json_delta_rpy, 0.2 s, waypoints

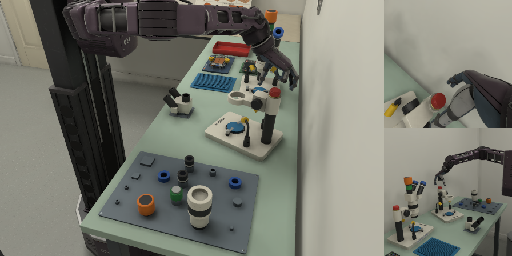R 624 -75 233, 0 0 -100, 100 5 0, 78, tips 13 -6 104, 20 84 106, 5 84 105, -8 34 55, -19 34 49. Base. Camera 619 -914 651, -23 78 -59, 96 29 0

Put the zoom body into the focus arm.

{"arm": {"position": {"x": 0.0, "y": 0.0, "z": 34.0}, "rotation": {"roll": 0.1, "pitch": 0.1, "yaw": -1.7}, "thumb": {"thumb_x": 0.1, "thumb_y": 0.0, "thumb_z": 0.0}, "index": {"index_x": 0.0, "index_y": -0.1, "index_z": 0.0}, "middle": {"middle_x": -0.1, "middle_y": 0.2, "middle_z": 0.0}, "ring": {"ring_x": 0.0, "ring_y": 0.0, "ring_z": 0.1}, "little": {"little_x": 0.1, "little_y": 0.0, "little_z": 0.0}}, "base": {"forward": 0.2, "left": 0.0, "turn_left": 0.0}}
